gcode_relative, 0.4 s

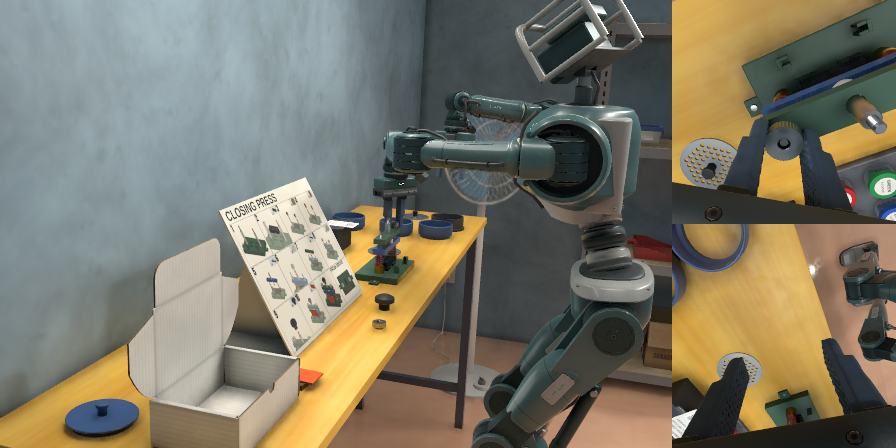R 377 -341 218, 2 14 -99, -99 17 1, 60. L 468 -61 122, 0 0 -100, 60 80 0, 27. Base. Camera 3 1763 544, 32 -92 -22, -94 -33 3

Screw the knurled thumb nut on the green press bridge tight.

T2 G91 G1 X0.0 Y0.0 Z0.0 A0.0 B0.0 C-18.8 S0.0
